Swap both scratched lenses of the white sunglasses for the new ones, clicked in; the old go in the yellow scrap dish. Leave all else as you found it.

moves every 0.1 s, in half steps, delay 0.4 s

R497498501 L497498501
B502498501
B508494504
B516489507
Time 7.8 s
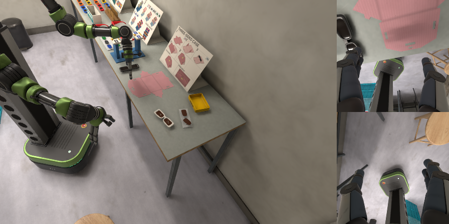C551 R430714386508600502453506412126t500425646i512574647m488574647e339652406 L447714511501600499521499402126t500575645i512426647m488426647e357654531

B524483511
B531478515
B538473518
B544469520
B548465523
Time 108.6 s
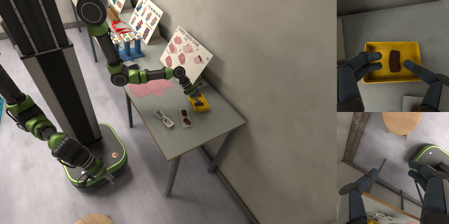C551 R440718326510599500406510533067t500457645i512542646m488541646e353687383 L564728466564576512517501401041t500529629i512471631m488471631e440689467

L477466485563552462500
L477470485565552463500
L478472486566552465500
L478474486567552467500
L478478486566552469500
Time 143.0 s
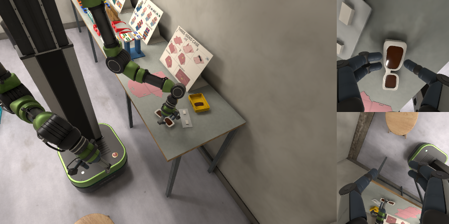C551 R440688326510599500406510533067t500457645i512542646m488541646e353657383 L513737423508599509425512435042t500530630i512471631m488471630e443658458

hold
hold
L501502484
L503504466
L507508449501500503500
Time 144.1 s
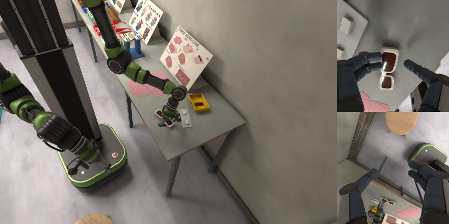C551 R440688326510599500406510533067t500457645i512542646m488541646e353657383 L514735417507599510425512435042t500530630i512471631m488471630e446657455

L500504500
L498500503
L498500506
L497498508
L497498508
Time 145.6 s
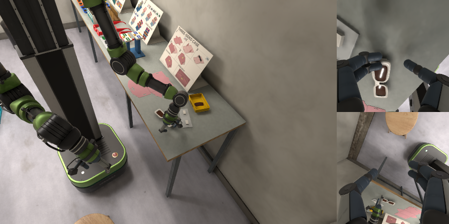C551 R440688326510599500406510533067t500457645i512542646m488541646e353657383 L515738411507599510425511435042t500530630i512471631m488471630e450656452

L489484553
L491486547
L493490529
L495494516
hold
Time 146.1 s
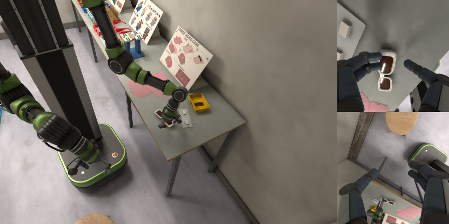C551 R440688326510599500406510533067t500457645i512542646m488541646e353657383 L514735417507599509425511435042t500530630i512471631m488471630e446658455

hold
hold
L488506492
L478514483500502500500
L469524477
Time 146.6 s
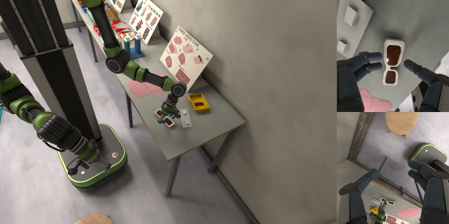C551 R440688326510599500406510533067t500457645i512542646m488541646e353657383 L513733423507599509425511435042t500530630i512471631m488471630e443658457

L468530479
L478532486
L487532494
L496530499501500498500
L498532503
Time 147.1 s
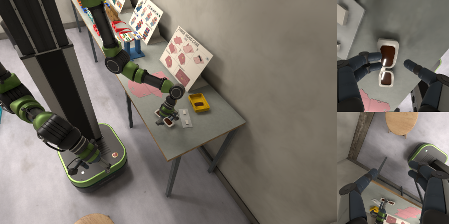C551 R440688326510599500406510533067t500457645i512542646m488541646e353657383 L510736420507599510424511436042t500530630i512471631m488471630e442659457

L498536503
L498540503m500499504
L496538502i500498505m500498505
L493534503m500498507
L493524500i500497508m500497509
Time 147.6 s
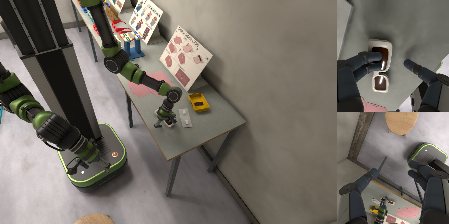C551 R440687326511599500406510533067t500457645i512542646m488541646e353657383 L509740419508599511425513436041t500530630i512472628m488472627e441659457

L491512499
L491500499i500496509m500496510
L493490500
L498476503i500497506m500497507
L504464508i500498504
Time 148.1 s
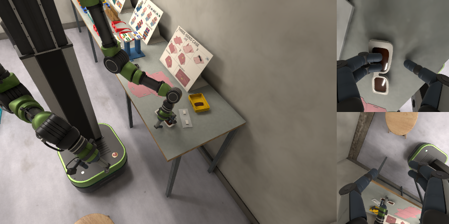C551 R440687326511599500406510533067t500457645i512542646m488541646e353657383 L509741419510599512425515436041t500530630i512472627m488472626e442659456

L516454515
L522450521i500502497m500502498
L517462518499500502500i500503495m500503495
hold
hold
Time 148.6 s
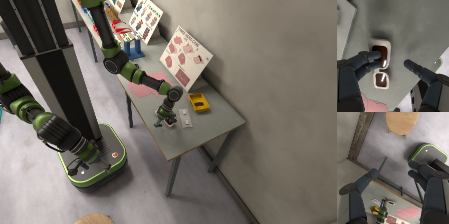C551 R441688325510599501406510533067t500457645i512542646m488541646e353658383 L509736419508599511424513436045t500530630i512468636m488468636e440659457

hold
hold
hold
L491512492
L484524480498498499500
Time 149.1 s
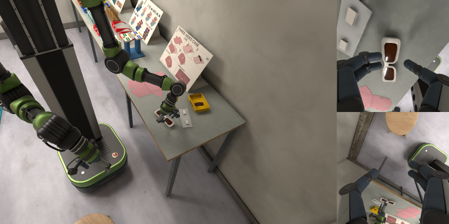C551 R440688326510599500406510533067t500457645i512542646m488541646e353657383 L512731422507599510424512436042t500530630i512471631m488471631e441659457

L477540473498496499500
L476548470
L483546482
L491540492500498500500
L497534501
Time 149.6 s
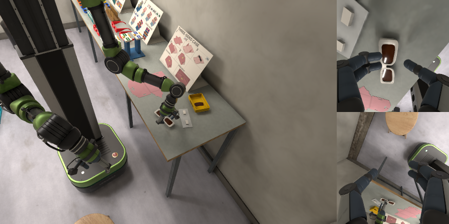C551 R440687326510599500406510533067t500457645i512542646m488541646e353657383 L511733420507599510424512435042t500530630i512471631m488471631e441659457

L498532503
L499538504
L498544506i500498503
L497544505m500498505
L495538504i500497506m500497507
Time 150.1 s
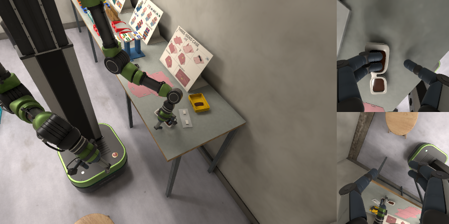C551 R440687326511599500406510533067t500457645i512542646m488541646e353657383 L509740417507599510426512434041t500530630i512472629m488472628e442659456

L495530504i500496507m500497509
L493520503i500496508m500496510
L493508503i500496508m500496510
L494500501i500495508m500495510
L494492501i500495507m500495509
